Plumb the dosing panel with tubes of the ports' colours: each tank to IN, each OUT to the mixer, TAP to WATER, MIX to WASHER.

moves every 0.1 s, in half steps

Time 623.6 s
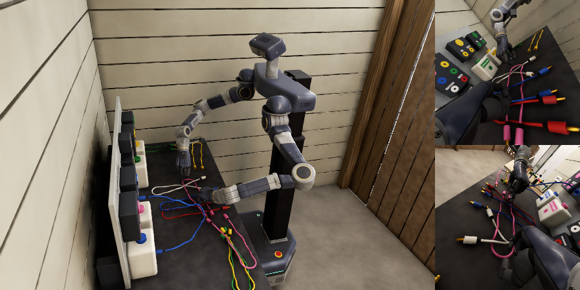C530 R465745585500600500510500401011t517529607i518565608m506544574r490540566l478539559e482689685 L492744528481596520567528431000t532422595i528394624m505460564r490462558l478462554e591682501

hold
hold
R503508500500496500500 L501506502
R504518499500492500500 L502516499
R506526498502490499500 L502528499
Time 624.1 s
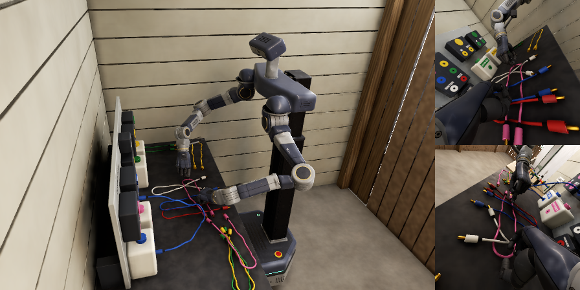C530 R465747585500600500513500401011t517529607i518565608m506544574r490540566l478539559e483690684 L492745527481596520567528431000t532422595i528394624m505460564r490462558l478462554e591683501

R504530499500492500500 L500534497498498501500
R504528502500496500500 L499530498
R503522503 L501522502e494508502
R501514502 L503518503
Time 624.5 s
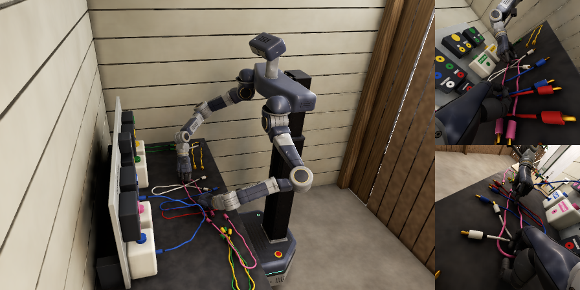C530 R466753585500600501517500401011t517529607i518565608m506544574r490540566l478539559e484692682 L492752527481596520567528431000t532422595i528394624m505460564r490462558l478462554e590687503

R503512503 L501514502
L500510500
L500506500
L501504502i501495497
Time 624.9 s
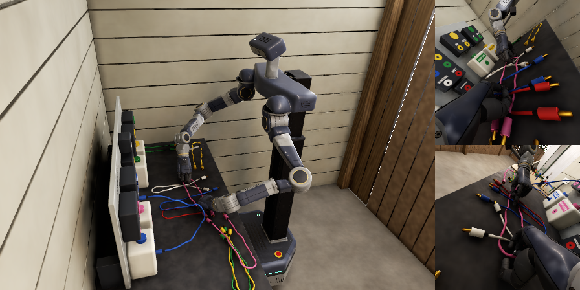C530 R466754585500600500517500401011t517529607i518565607m506544574r490540566l478539559e484693682 L492755527481596520567528431000t532422595i528394624m505460564r490462558l478462554e589688503

Li501496497
Li501495497
Rt500505500i500496501 Li501496496
Li501496496
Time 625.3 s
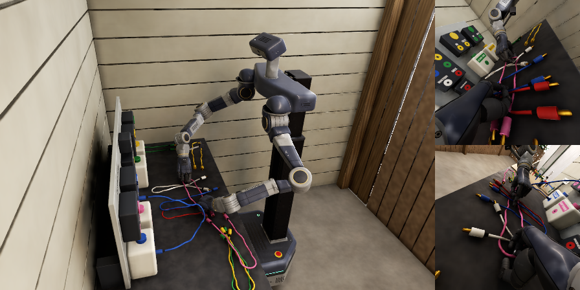C530 R466754585500600500517500401011t517529607i518565607m506544574r490540566l478539559e484693682 L492755527481596520567528431000t532422595i529392623m505460564r490462558l478462554e589689503

Ri500495500 Li500496496
Ri501494500 Li500499499
Li500501501
Rt500502499i500499499 Li500502502
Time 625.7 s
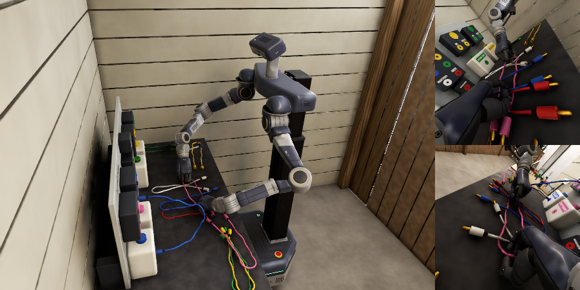C530 R466754584500600499517499401005t517534607i518562609m506544574r490540566l478539559e484693682 L492755527481596520567528431000t532422595i529389620m505460564r490462558l478462554e589689503

Rt501502499 Lt500499500
Rt501503499
hold
Ri500500501
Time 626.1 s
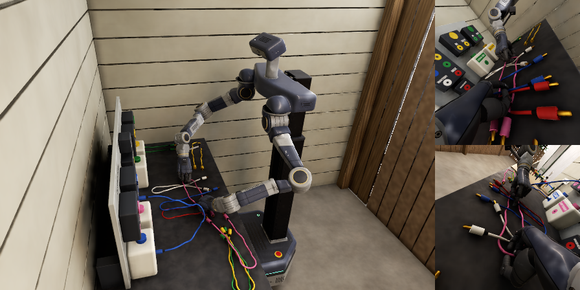C530 R466754585500600500517499401003t517535606i518563608m506544574r490540566l478539559e484693682 L492755527481596520567527431000t532422595i529390621m505460564r490462558l478462554e589689503

Rt500502500i500500501
Rt500502500i500499500 Lt500501500
Rt500499499i500498499r500500499
Rt501501498i501496498m500500497r500500497l501500498
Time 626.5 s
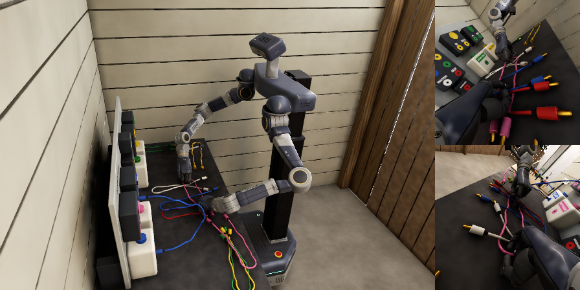C530 R466754585500600500517499401003t517536606i518563608m506544574r490540566l478539559e484693682 L492755527481596520567528431000t532422594i529390621m505460564r490462558l478462554e589689503

Rt501502500i501495500m500499500r499500500l501500501
Rm500500501r500500501
R501504504t500502501i500500501m500500502
Rt500502500
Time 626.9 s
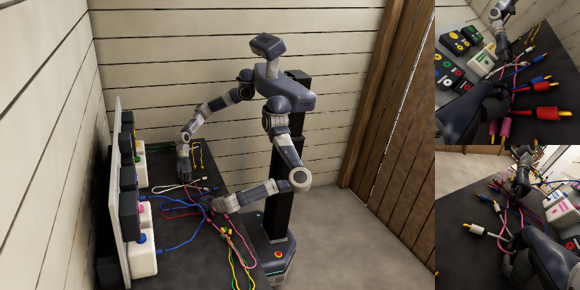C530 R466754584500600500517499401001t517537607i518561608m506544574r490540566l479539560e484693682 L492755527481596520567528431000t532422594i529390621m505460564r490462558l478462554e589689503

hold
hold
Rt500502500
hold
hold
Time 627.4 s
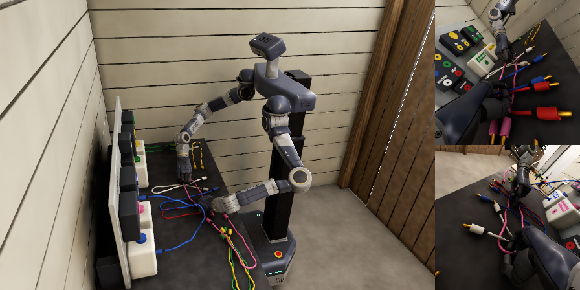C530 R466754585500600500517500401000t517538607i518562608m506544574r490540566l479539560e484693682 L492755527481596520567528431000t532422595i529390621m505460564r490462558l478462554e589689503

Rt501498499i500498499
Rt501501498i500495498m500500498r500500498l500500498
Rt500502500i500495500m501500500r499500500l500500499
Rt500503500m500500501
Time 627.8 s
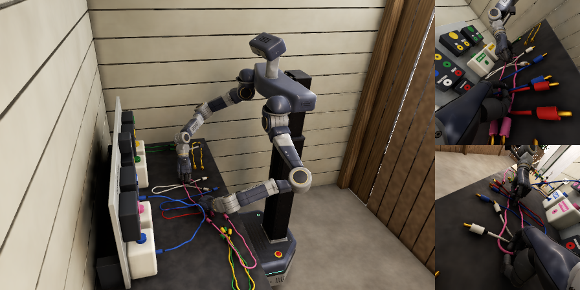C530 R466754584500600500517499401000t517538606i518560608m506544573r490540565l479539559e484693682 L492755527481596520567528431000t532422594i529390621m505460564r490462558l478462554e589689503

Ri500501500m500500501r500500501l500500501
Rt501503500
hold
Rt501504499
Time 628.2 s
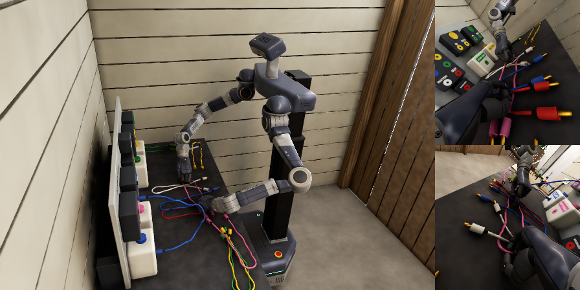C530 R466754585500600500517500401000t517540607i518561607m506544574r490540566l479539560e484693682 L492755527481596520567527431000t532422595i529390621m505460564r490462558l478462554e589689503

Rt501504499
hold
Rt500504500i500500501
hold
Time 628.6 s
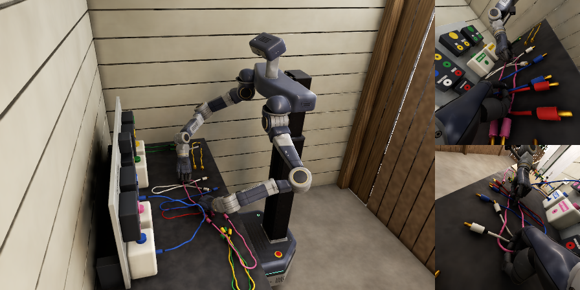C530 R466754585500600500517500401000t517542607i518562607m506544574r490540566l479539560e484693682 L492755527481596520567528431000t532422595i529390621m505460564r490462558l478462554e589689503

Rt500504499
Rt501501499i500499500
Rt501503497i500497499m500500499r500500498l500500499
Rt501504496i501495498m500500497r500500497l501500497
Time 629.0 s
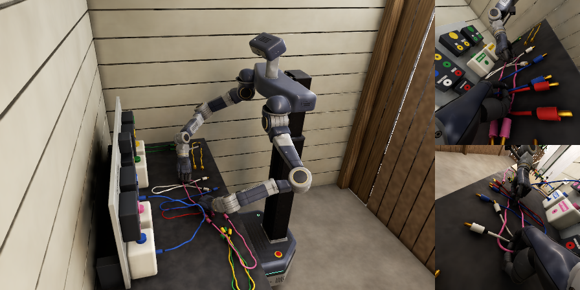C530 R466754585500600500517500401000t517543607i518561607m506544574r490540565l479539559e484693682 L492755527481596520567528431000t532422595i529390621m505460564r490462558l478462554e589689503

Rt501505497
Rm500500497r500500497
Rm500500497r500500497l500500497
Rm500500497
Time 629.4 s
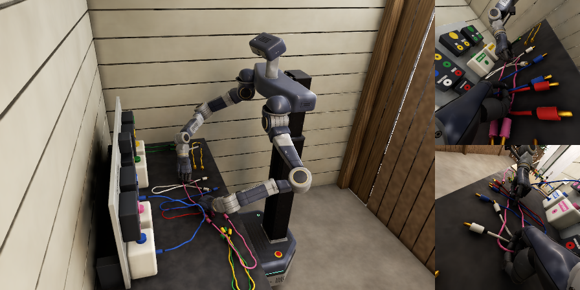C530 R466754584500600500517500401000t518543607i519561607m506544570r490540562l479539555e484693682 L492755527481596520567528431000t532422595i529390621m505460564r490462558l478462554e589689503

Rm500500497r500500497
Rm500500497r500500497l500501498
Rm500500497r500501498
Rt501508495i501493497m500500497r500501498
